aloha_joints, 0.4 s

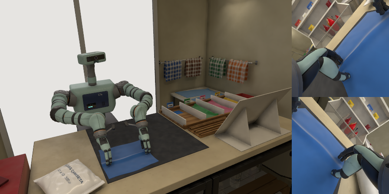R joints 91 29 -69 54 77 -76 74, 706 -82 13, 7 -1 -100, 100 -4 7, 39, tips 12 14 104, 18 66 106, 3 65 105. L joints 87 34 -64 56 79 -75 63, 705 116 9, 3 0 -100, -100 5 -3, 39, tips 13 -13 105, 17 -66 105, 3 -63 105. Torso joints 263. Base. Camera 1530 -236 589, -87 39 -31, 43 90 -5
[1.523, 0.586, -1.112, 0.984, 1.381, -1.306, 1.094, 0.49, 0.013, -0.013, 0.105, 0.017, -0.066, 0.105, 0.003, -0.063, 0.105, 1.592, 0.508, -1.209, 0.947, 1.344, -1.327, 1.289, 0.48, 0.012, 0.014, 0.104, 0.018, 0.066, 0.106, 0.003, 0.065, 0.105, 0.263, 0.000, 0.000, 0.000]

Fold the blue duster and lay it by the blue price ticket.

[1.516, 0.632, -1.156, 1.077, 1.344, -1.268, 1.162, 0.49, 0.013, -0.014, 0.105, 0.017, -0.065, 0.105, 0.003, -0.065, 0.105, 1.582, 0.521, -1.213, 0.986, 1.336, -1.334, 1.316, 0.50, 0.012, 0.013, 0.104, 0.018, 0.066, 0.106, 0.003, 0.065, 0.105, 0.263, 0.000, 0.000, 0.000]
